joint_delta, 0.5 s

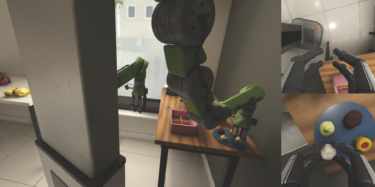R joints 28 20 6 75 135 127 106, 496 -421 835, 0 0 -100, 100 2 0, 16, tips 19 -17 147, 18 15 146, -18 17 147, -18 -17 147. L joints -25 -39 56 99 110 159 -36, 323 81 929, 0 0 -100, 99 16 0, 23, tips 18 20 146, 18 -20 146, -18 -20 147, -18 20 147. Torso joints 769. Base. Camera -296 -334 1308, 78 51 -35, 56 -83 3

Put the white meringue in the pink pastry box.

R500489536522449579451485t500502499i500497498m500496498r500505498 Lt500500500i500500500m500500500r500500500 B500500500
